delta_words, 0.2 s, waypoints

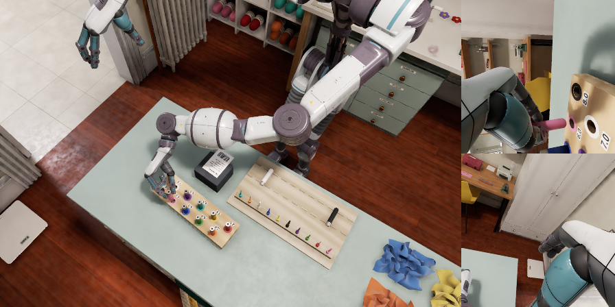R -312 656 691, 1 100 0, -83 1 -56, 119, tips 21 -13 152, 30 130 154, 6 130 155. L -221 1135 464, 41 60 -68, 84 5 55, 2, tips 23 -42 154, 24 -74 155, 9 -55 81. Base. Camera 1242, 1 87 49, 100 -1 0

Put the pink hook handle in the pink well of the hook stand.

R right 0t500500500m500500500 L right 1 down 1 near 1 close 2t501494498i501506498m500500502 B500500500
